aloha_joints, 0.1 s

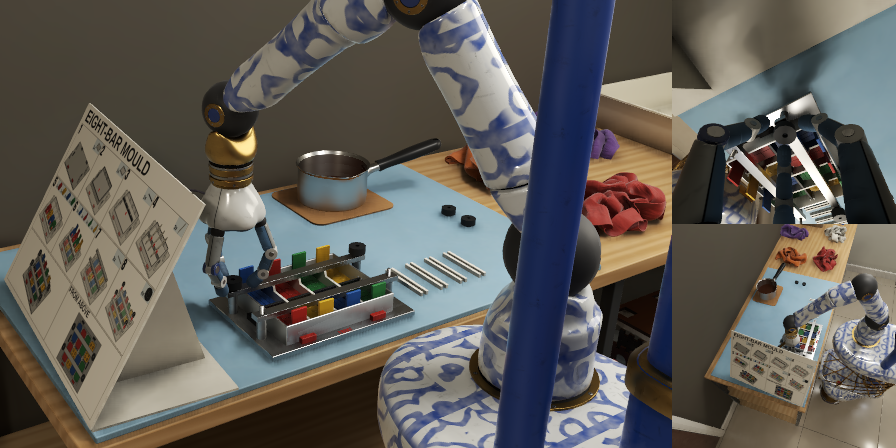R joints -39 25 -12 108 6 48 84, 442 213 76, 1 -1 -100, 52 -86 1, 38, tips 0 -27 147, 24 14 147, -23 14 147. Torso joints 447. Base. Camera -595 789 701, 74 -53 -41, -57 -82 4
[-0.679, 0.435, -0.201, 1.881, 0.099, 0.833, 1.459, 0.27, 0.000, -0.027, 0.147, 0.024, 0.014, 0.147, -0.023, 0.014, 0.147, 0.447, 0.000, 0.000, 0.000]

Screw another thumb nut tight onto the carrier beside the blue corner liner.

[-0.584, 0.430, -0.087, 1.877, 0.035, 0.837, 1.004, 0.27, 0.000, -0.027, 0.147, 0.023, 0.014, 0.147, -0.024, 0.014, 0.147, 0.447, 0.000, 0.000, 0.000]
